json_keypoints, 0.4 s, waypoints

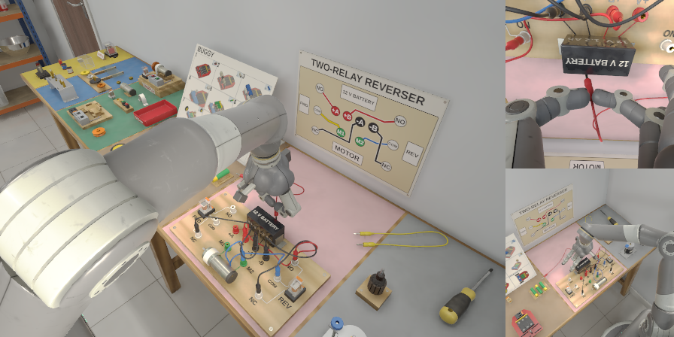R 627 -34 949, 17 -1 -99, 5 100 0, 2, tips 0 -12 158, 30 96 175, 0 13 161, -30 108 170. Base. Camera 212 -388 1553, 52 54 -66, 70 -72 -3
{"arm": {"points": [606.9, -33.2, 1066.8, 626.6, -45.2, 948.5, 627.7, -23.3, 948.5], "thumb": [0.0, -12.2, 157.5], "index": [30.3, 96.3, 175.5], "middle": [0.0, 13.0, 161.1], "ring": [-30.3, 107.9, 170.4]}, "base": [0.0, 0.0, 0.000]}

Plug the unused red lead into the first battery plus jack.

{"arm": {"points": [602.5, -27.6, 1101.6, 623.2, -39.1, 983.6, 625.1, -19.2, 983.7], "thumb": [0.0, -1.7, 150.4], "index": [30.3, 95.2, 176.3], "middle": [0.0, -6.0, 149.1], "ring": [-30.3, 108.3, 169.8]}}
